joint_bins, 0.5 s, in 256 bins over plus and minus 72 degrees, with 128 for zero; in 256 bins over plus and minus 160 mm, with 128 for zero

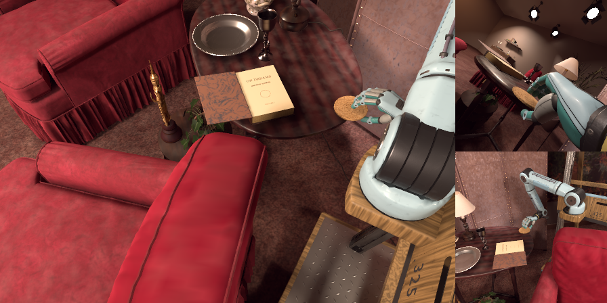R joints 88 70 -17 126 -92 -101 -16, 389 -407 614, 74 -6 -67, 67 -6 74, 40, tips 15 19 124, 21 74 125, 4 74 125, -12 74 122, -28 77 109. Torso joints 461. Camera 341 369 1413, 33 -47 -82, -86 -51 -6

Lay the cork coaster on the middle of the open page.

129 128 129 128 127 130 128 82 128 133 128 128 124 128 128 124 128 128 124 128 128 124 128 129
